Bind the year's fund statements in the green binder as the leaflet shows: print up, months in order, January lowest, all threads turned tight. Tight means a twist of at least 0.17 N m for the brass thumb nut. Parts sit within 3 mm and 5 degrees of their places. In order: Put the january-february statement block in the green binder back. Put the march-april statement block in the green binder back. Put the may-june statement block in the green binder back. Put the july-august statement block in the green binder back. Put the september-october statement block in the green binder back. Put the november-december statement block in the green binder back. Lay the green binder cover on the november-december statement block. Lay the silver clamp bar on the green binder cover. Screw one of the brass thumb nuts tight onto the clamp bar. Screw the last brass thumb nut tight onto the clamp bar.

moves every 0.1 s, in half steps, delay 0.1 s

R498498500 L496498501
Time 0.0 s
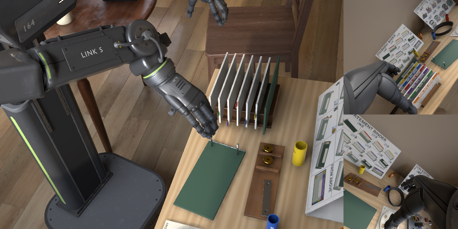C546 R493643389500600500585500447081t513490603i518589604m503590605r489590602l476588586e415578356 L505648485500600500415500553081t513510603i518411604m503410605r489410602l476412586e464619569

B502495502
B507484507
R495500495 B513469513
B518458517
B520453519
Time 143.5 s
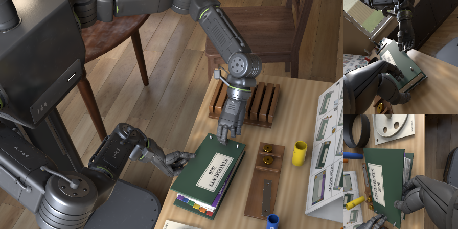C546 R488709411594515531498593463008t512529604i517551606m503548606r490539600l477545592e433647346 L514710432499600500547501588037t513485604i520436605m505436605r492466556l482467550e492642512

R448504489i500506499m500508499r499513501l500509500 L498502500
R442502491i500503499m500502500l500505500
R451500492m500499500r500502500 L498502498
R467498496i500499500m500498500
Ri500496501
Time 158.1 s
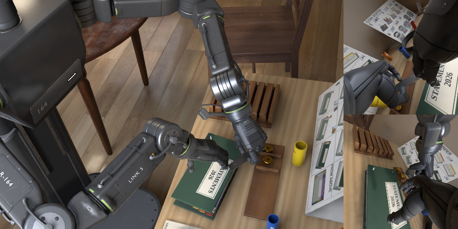C546 R498701402499600500595501530064t512501605i517577606m503578605r489578602l477579590e421663342 L524702406500600500453500588008t514476591i515448592m505462553r491465547l482465543e498636496

L472496546500566502500
L472496548500566502500
L470496548498566502500
R498498500 L470496548498568500500
L470496550498568500500
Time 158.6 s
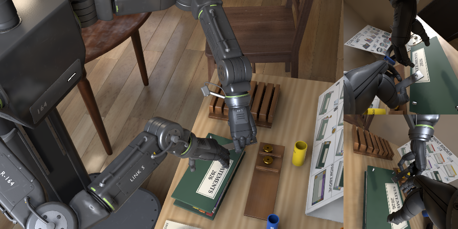C546 R499701403500600500595500530064t512501605i517577606m503578605r489578602l477579590e422663343 L518702416500600500497500600008t514476591i515448592m505462553r491465547l482465543e496635505

L468498551500566500500
L468500551500566502500t501496498i501506496r500499499
L473514544500554502500
L480528533500540502500
L486528520500524500500
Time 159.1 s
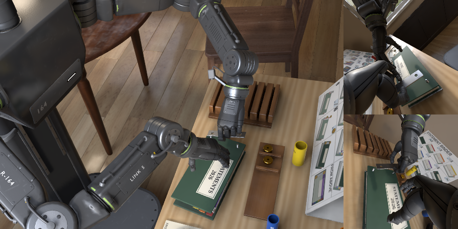C546 R499701403500600500595500530064t512501605i517577606m503578605r489578602l477579590e422663343 L513702425500600500540500592008t515476591i515448592m505462553r491464547l482465543e494639510

hold
L494506503
hold
hold
hold
hold
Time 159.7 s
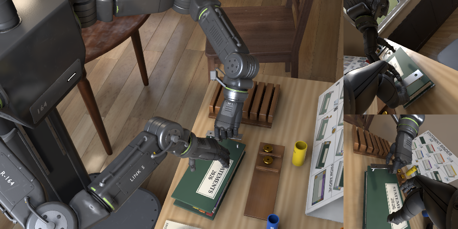C546 R499701403500600500595500530064t512501605i517577606m503578605r489578602l477579590e422663343 L512706427500600500547500588008t516476591i515448592m505462553r491464547l482465543e493641510

hold
L498498498
L498498496
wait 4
L496498501
hold
hold
hold
L498502498505500507500e506500483
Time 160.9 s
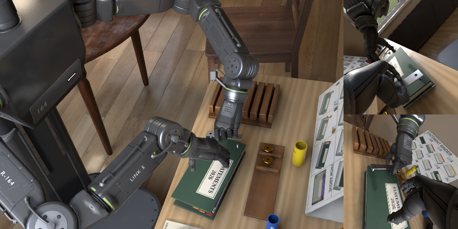C546 R499701403500600500595500530064t512501605i517577606m503578605r489578602l477579590e422663343 L512706427500600500547500588008t516476591i515448592m505462553r491464547l482465543e493641510

L500508498508502517500
L502516498514502526500
L500520498514504530500
L500520498511502523500
L498518498
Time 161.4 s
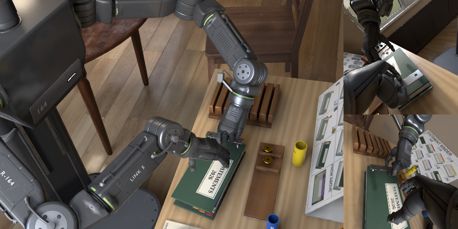C546 R499701403500600500595500530064t512501605i517577606m503578605r489578602l477579590e422663343 L512709427486599507548501588008t516476591i515448591m505462553r491464547l482464543e495643505

L498516498
L496514501
L498514500
L498514500
L498510498
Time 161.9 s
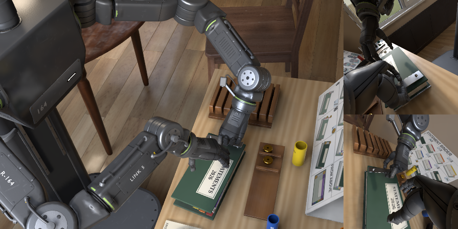C546 R499701403500600500595500530064t512501605i517577606m503578605r489578602l477579590e422663343 L511712427482598508548501588008t515476591i515448591m505462553r491464547l482465543e495645501

hold
hold
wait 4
Lt499498499i500503499
Lt500501500i500501500
Li500499500
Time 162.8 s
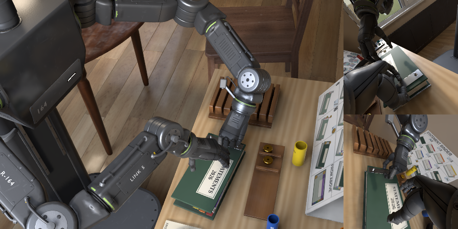C546 R499701403500600500595500530064t512501605i517577606m503578605r489578602l477579590e422663343 L511713427483598508548501588008t515476591i515448592m505462553r491464547l482464543e495646501

Lt500502500i500498500
Lt500503500i500496500
Lt499507500i499491500m500501504r500500501l500501501
Lt498507501i498491500m500500505r500502505l500501503
Lt499504500m500500505r500501504l501502505
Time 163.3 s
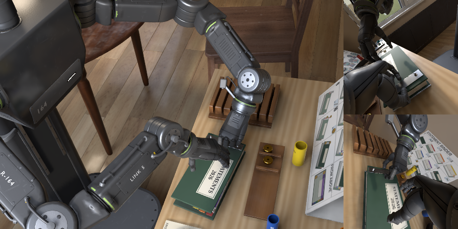C546 R499701403500600500595500530064t512501605i517577606m503578605r489578602l477579590e422663343 L511713427483598508548501588015t515480591i515443592m506463554r491464547l482465543e495646501

Lm500500505r500501506l500501503
Lt500500499m500501504l501502503
Lr500501504l501501502
Lr500500502l501501502
L498490500m500500501l500500501
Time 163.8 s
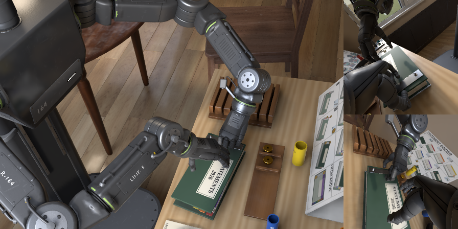C546 R499701403500600500595500530064t512501605i517577606m503578605r489578602l477579590e422663343 L511713427483598508548501588021t514484590i513437592m505464562r492466555l482468549e495646501

L498474500e504482501
L498458500l500499501
L498448500
L496454501
hold
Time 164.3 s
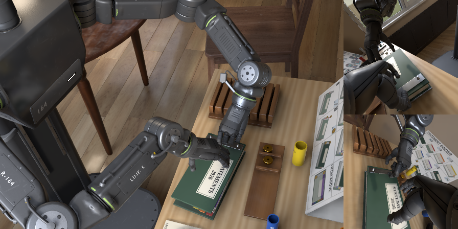C546 R499701403500600500595500530064t512501605i517577606m503578605r489578602l477579590e422663343 L512707427483598508548501588021t514484590i513437592m505464562r492466555l482467550e495643502

L498486500
hold
hold
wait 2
Lt500502503i500497504
Lt500508510i499489511
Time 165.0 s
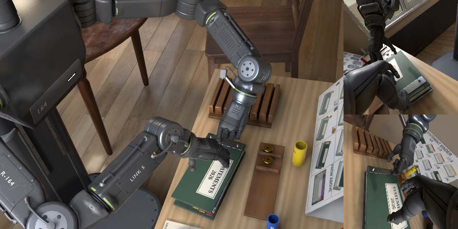C546 R499701403500600500595500530064t512501605i517577606m503578605r489578602l477579590e422663343 L512705427483598508548501588022t514485590i513437592m505464562r492466555l482467550e496641503

Lt502518513i499480512
Lt501522509i500479506
Lt499517503
Lt498508499
Lt498503499
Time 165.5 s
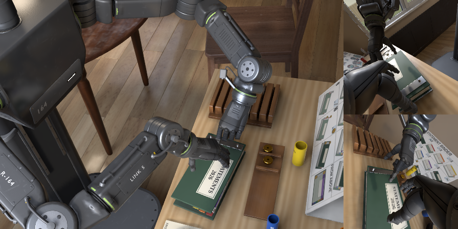C546 R499701403500600500595500530064t512501605i517577606m503578605r489578602l477579590e422663343 L512705427483598508548501588059t514509604i513411604m505464562r492466555l482467550e496641503

hold
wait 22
L502482500502492500500t500490501i500510501
L510470499502480498500t500485501i500515501
L522470499501460496500t500485501i500515501
L532482500503442494500t500487500i500513500
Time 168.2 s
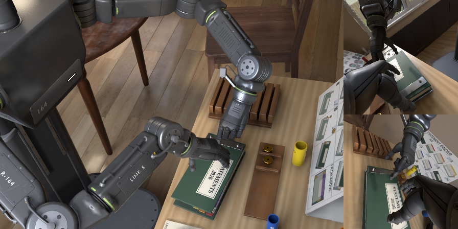C546 R499701403500600500595500530064t512501605i517577606m503578605r489578602l477579590e422663343 L512703427482598508545501590047t513502604i513421605m505464562r492466555l482467550e496640504

L540492501503430492500t500494500i500506500e494482531
L542498499503426492500t500494500i500505500e494476529
L542500499503424490500t500496500i500503500
L542500499503422490500
L542500499503422490500t500498500i500504500
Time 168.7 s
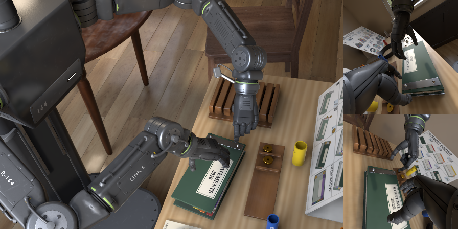C546 R499701403500600500595500530064t512501605i517577606m503578605r489578602l477579590e422663343 L520701427485599503500497600027t513488605i513434605m505464562r492466556l482467550e494636510

L542500499503422492500t500493499i500509499m500500498r500500498l500500498
L542502499503422492500t500499500i500501500m500499500r500501500l500501500
L544506496503422490500i500497500r500500501
L544512496505422489500m500500501r500500501l500500501
L544518496505422489500
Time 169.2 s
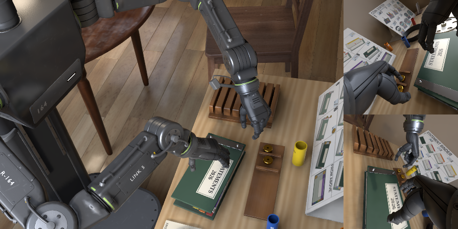C546 R499701403500600500595500530064t512501605i517577606m503578605r489578602l477579590e422663343 L530702427490599499447495585022t513485604i513437605m505463562r492467555l482468550e494632511

L544524496505422489500e511520460
L544528496504424487500e512524452
L538528497505432489500
L532524498503444490500
L518514500503464494500
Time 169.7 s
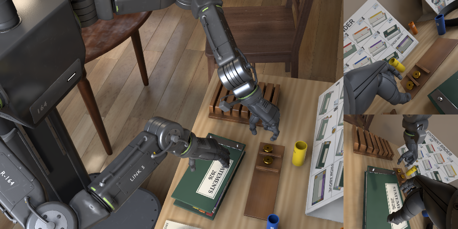C546 R499701403500600500595500530064t512501605i517577606m503578605r489578602l477579590e422663343 L539707426497600499411497546024t513486604i513435605m506464562r492466556l482467550e496635504

L508508499501480496500
hold
L498500500
hold
hold
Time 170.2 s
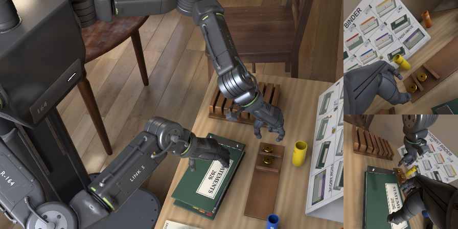C546 R499701403500600500595500530064t512501605i517577606m503578605r489578602l477579590e422663343 L542709426500600499405500531024t513486604i513435605m506464562r492466556l482467550e497637501

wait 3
L495518493
L494538487502502500500
L494552487
L497550492
L496534497
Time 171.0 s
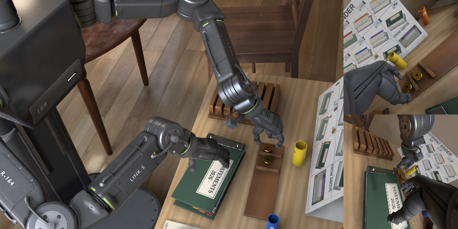C546 R499701403500600500595500530064t512501605i517577606m503578605r489578602l477579590e422663343 L542715424499600500405499532024t513486604i513435605m506464562r492466556l482467550e497640498

hold
hold
hold
hold
Lt500494500i500504500
hold
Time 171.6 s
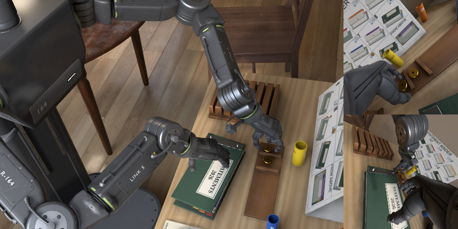C546 R499701403500600500595500530064t512501605i517577606m503578605r489578602l477579590e422663343 L541719424500600500405500532024t513486604i513436605m506464562r492466556l482467550e497642497

Lt500495500i500504500
Lt500496500i500504500
Lt500496500i500504500
Lt500496500i500504500
Lt500496500i500504500
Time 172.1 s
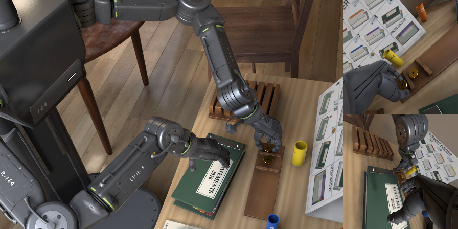C546 R499701403500600500595500530064t512501605i517577606m503578605r489578602l477579590e422663343 L541718424500600500405500532013t513478605i513442605m506464562r492466556l482467550e497642497

Lt500498500i500502500
Lt500491498i501508498m500500499r500500498l501500499
Lt501485495i502514495m500500497l501500498
Lt501483494i502516495r500500497
Lt502482494i503517495m500500497l501500498
Lm500500497r500500498l501500498
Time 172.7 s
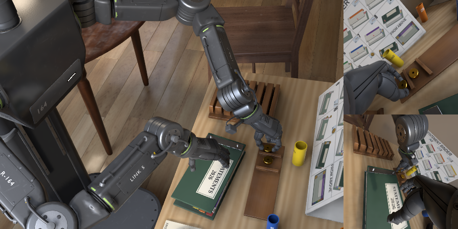C546 R499701403500600500595500530064t512501605i517577606m503578605r489578602l477579590e422663343 L541719424500600500405499532009t513476604i513444605m506464560r492466554l482467549e497642497

Lr500500498
Li501517494m500500497r500500498l500500498
hold
R498502500 L498496500m500500498r500500498l500500498
R498514498 L498480500
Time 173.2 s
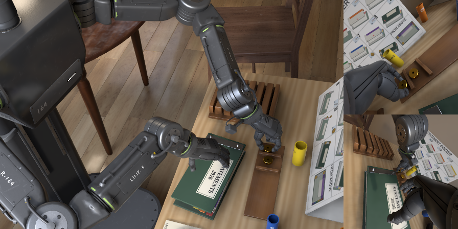C546 R499701403500600500595500530064t512501605i517577606m503578605r489578602l477579590e422663343 L541719424500600500405500532009t513475604i513444605m506463555r492467551l482467546e497642497

R498530498 L498458500m500499498r500499498l500499498e504476503
R496542499 L498426500e506460511
R496546499 L492408499500502500500e503452522
R496534501 L466410498500512500500e500456530
L435428494500526500500r500499499l500499499e495462539
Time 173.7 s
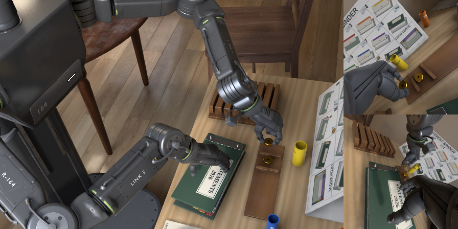C546 R498707402500600500595500530064t512501605i517577606m503578605r489578602l477579590e420666344 L541709424500600500405500532010t513475604i512444605m506462553r492466548l482466543e497637499

L406456494500536500500
L396480493500542500500
L406502494500538500500
L429512493500528500500r499499499
L457514495500516502500
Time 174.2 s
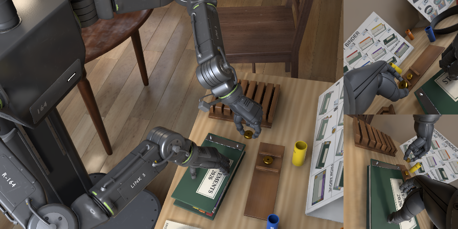C546 R498710402500600500595500530064t512501605i517577606m503578605r489578602l477579590e420667345 L526700423501600500415501552010t513475604i512444605m506462553r492465547l482465543e496633507

L477508497500508502500
hold
hold
hold
hold
hold
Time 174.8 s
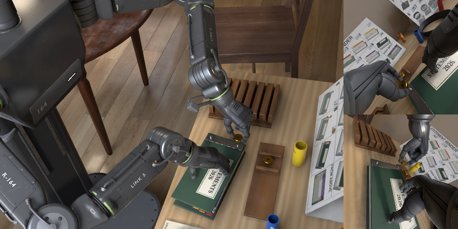C546 R498710402500600500595500530064t512501605i517577606m503578605r489578602l477579590e420667345 L520702422500600500419500558010t513475604i512444605m506462553r491464547l482465542e495634508

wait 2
R498502498
R498508498
R498514498
R496516501
R496520501i500501500
R496522499t500505500i500499500m500499500
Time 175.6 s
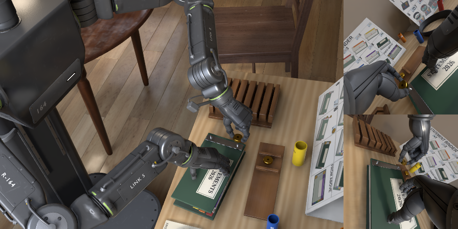C546 R499710402501600500595499530064t512501605i517577606m503578605r489578602l477579590e420667345 L520702423500600500419500558010t513475604i512444605m506462553r491464547l482465542e495634508

R498524498t501510500i500496500m501497500 L500500500
hold
Rt501509501m501498501
Rt501507501i500497501
Rt501505501i500498501m500499501
Rt500504501i500499500m500500501
R496524499t500503500
R496526499t501504500
Rt501505500
Rt501504501
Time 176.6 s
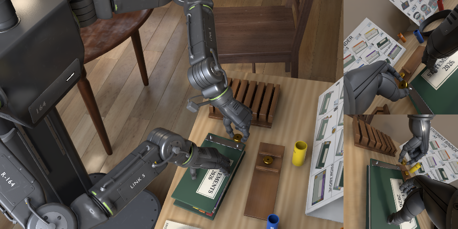C546 R499710403501600500595499530065t512499604i517577605m503577605r489578602l477579590e420667345 L520702423500600500419500558010t513475604i512444605m506462553r491464547l482465542e495634508

hold
R496526499t501503501i501500500
hold
hold
Rt501502500
Ri500501500
Rm500501501 L502500500
hold
L502502500
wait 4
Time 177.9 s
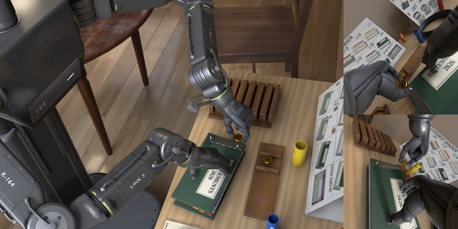C546 R499710403501600500595499530065t512499604i517577605m503577604r489578602l477579590e420667345 L520702423500600500419500558010t513475604i512444605m506462553r491464547l482465542e495634508

hold
hold
L500514498
L500526498
L500526498
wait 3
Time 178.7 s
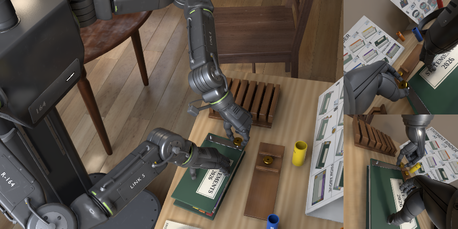C546 R499710403501600500595499530065t512499604i517577605m503577604r489578602l477579590e420667345 L520706422500600500419500558010t513475604i512444605m506462553r491464547l482465542e495636507

hold
L500502500
L500506500
L500510500
L500512500
L500512500
L500512500
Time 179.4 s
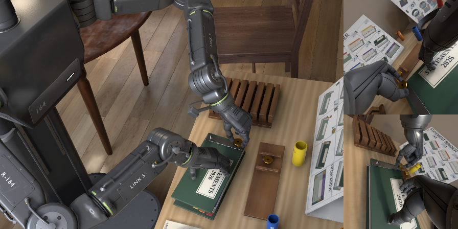C546 R499710403501600500595499530065t512499604i517577605m503577604r489578602l477579590e420667345 L520707422500600500419500558010t513475604i512444605m506462553r491464547l482465542e495637507

L500510500
hold
hold
hold
L493502505t501491498i502509498
L483502508t499500500i500501500e499492508
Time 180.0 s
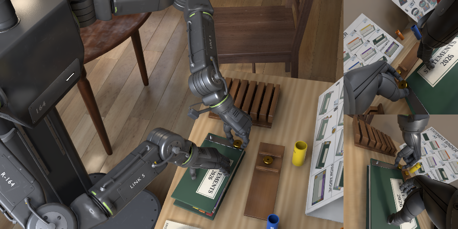C546 R499710403501600500595499530065t512499604i517577605m503577604r489578602l477579590e420667345 L520709423500600500419500558010t513476604i513444605m506462553r491464547l482465542e495637507

L474502499t500501500i500499500e500500500
L472502484t500504500i500501499e504502485
L492502469e508504469
L519502463e510502464
L538500483t500502500m500500501r500500501l500500501e506498481
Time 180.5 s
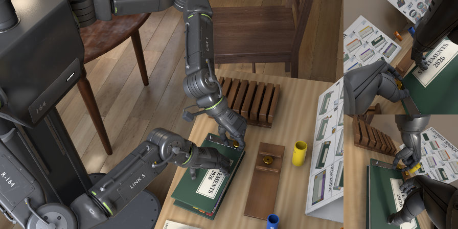C546 R499710403501600500595499530065t512499604i517577605m503577604r489578602l477579590e420667345 L517709420500600500419500558014t513478604i512441605m506462553r491464547l482465542e496637505

L541500509t500502500m500501504r500501503l501502502e500494502
L540500529m500500505r501503504l500501503
L535500540i500500501m500500505
L512500547t493496500m500500503r500501502l500500502
R498528498 L483502543t492491499
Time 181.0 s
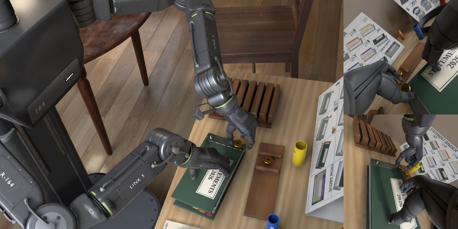C546 R499710403501600500595499530065t512500604i517578605m503578604r489578602l477579590e420667345 L524709423500600500419500558023t518488605i512441605m506463559r492467551l482466545e496637505

L464502517t495492499r500500501l500500501
L458500489t499498500m500500502r500500502l500500501
L460500469t501501500l500500501
L466502458l500500501
L490502455i502507499r500500501l500500501e513500458
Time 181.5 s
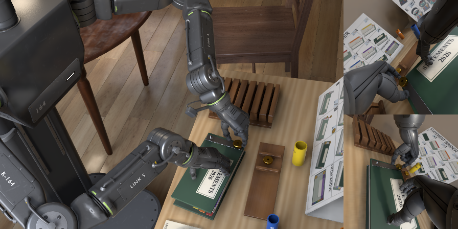C546 R499711403501600500595499530065t512499604i517576605m503576604r489578602l477579590e420667345 L518709424501600500418501558018t512480604i511434606m506463561r492467553l482467547e495637509

L519500459i502509498r500500501l501501502
L538498483i500504499r500500501
L541500509i499500500m499500501r500500501
L540500531i500498501l500500501
L535500540m500500501r500499501
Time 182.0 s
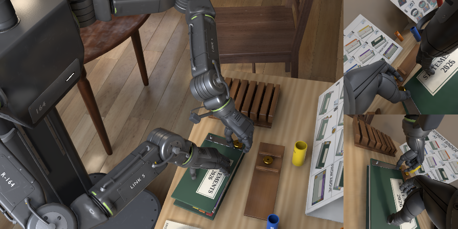C546 R499711403501600500595499530065t512499604i517577605m503577604r489578602l477579590e420667345 L521709419500600500419500558017t516482605i512442605m505463562r492467554l482468549e496637503

L512502545t494496500
L483502541t492491499
L464502517t496493499
L458500489t500498500
L462500469t501500500e507502479
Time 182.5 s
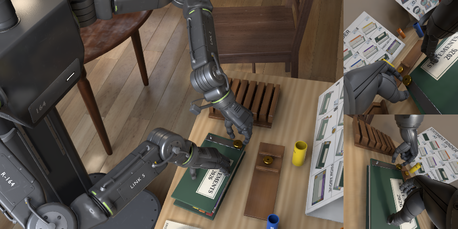C546 R499711403501600500595499530065t512499604i517577605m503577604r489578602l477579590e420667345 L521709426500600500419500558015t511479604i513441606m505463562r492466555l482467550e494637510

L466500458t501501500e510504468
L490500455t501501500i501507499e513498458
L519500459i501509499
L538500483
L541502509i500501500
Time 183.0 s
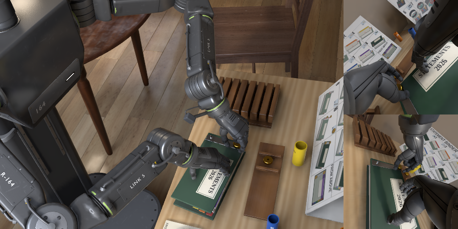C546 R499711403501600500595499530065t512499604i517577605m503577604r489578602l477579590e420667345 L519709419500600500419500558015t513480604i513442605m506463562r492466555l482467550e496637504

L540502531i500499500
L535500540
L512500545t493496499
L483502541t492491499
L464502517t496492499
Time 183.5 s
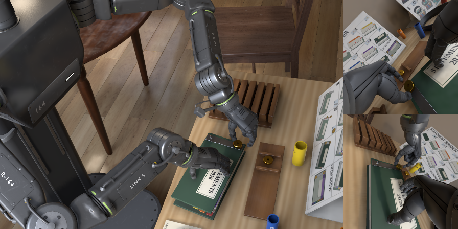C546 R499711403501600500595499530065t512499604i517577605m503577604r489578602l477579590e420667345 L524708425500600500419500558017t513483605i513442605m506463562r492466555l482467550e495636507

L458502489t500498500
L462500469t501501500
L466500458e510504468
L490500455e513500458
L519500459i501509499e511498462
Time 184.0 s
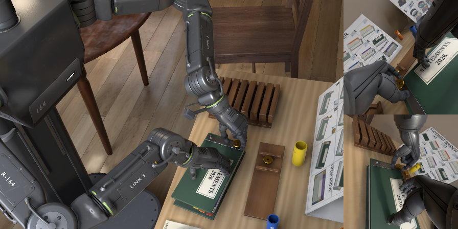C546 R499711403501600500595499530065t512499604i517577605m503577604r489578602l477579590e420667345 L517709422500600500419500558017t512480604i512437606m506463562r492466555l482467550e495638507

L538500483i500504500e507494477
L541500509i500501500
L538500529i500499500
L535500540
L512502545t494496500
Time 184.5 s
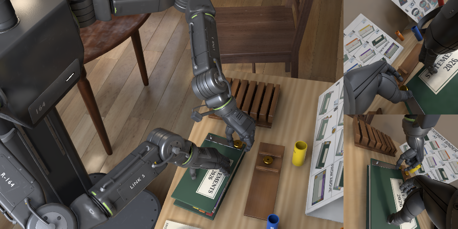C546 R499711403501600500595499530065t512500604i517577605m503577604r489578602l477579590e420667345 L522708421500600500419500558020t519485605i513442605m506463562r492466555l482467550e496637504

L485502542t492491499
L464502517t496492499
L458500489t500498500
L460500469t502501500
L464502458
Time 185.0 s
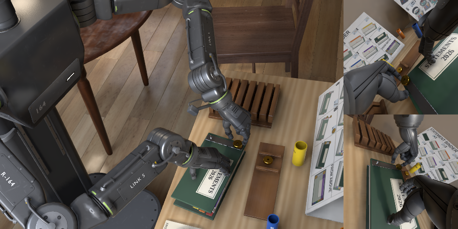C546 R499711403501600500595499530065t512499604i517577605m503577604r489578602l477579590e420667345 L519709426501600500418501558016t511479604i512437606m506463562r492466555l482467550e494637510

L490502455e511502462
L517500458i501509499e512496456
L528500470
Li500501500
L509500493i500499500
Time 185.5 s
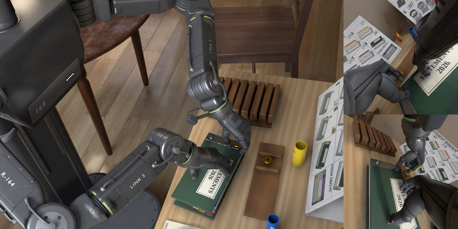C546 R499711403501600500595499530065t512499604i517577605m503577604r489578602l477579590e420667345 L519709418500600500419500558014t513480604i513443605m506463562r492466555l482467550e496638502

hold
hold
hold
L512500513
L522500527
L531500538
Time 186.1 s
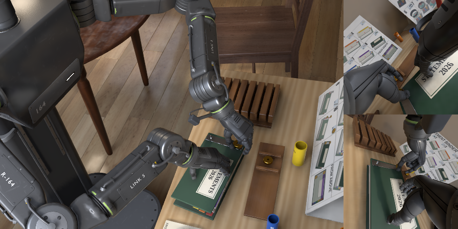C546 R499711403501600500595499530065t512499604i517577605m503577604r489578602l477579590e420667345 L521709418500600500419500558015t513480604i513442605m506463562r492466555l482467550e497637502

L532500542500502500500t497500500
L512502545t492497500
L485502542
L464502517t496493499
L458500489t500498500
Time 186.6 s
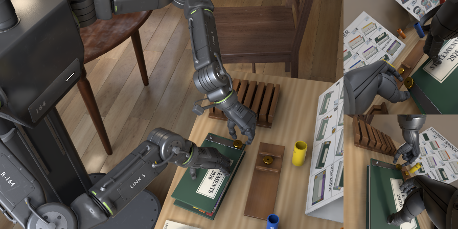C546 R499711403501600500595499530065t512499604i517577605m503577604r489578602l477579590e420667345 L522709426500600500419500559016t512481605i513442605m506463562r492466555l482467550e494637509

L459500467t501500500e509500475
L466500458e511502464
L490500455i502507500
L519500459i502509500
L538500483i500504500
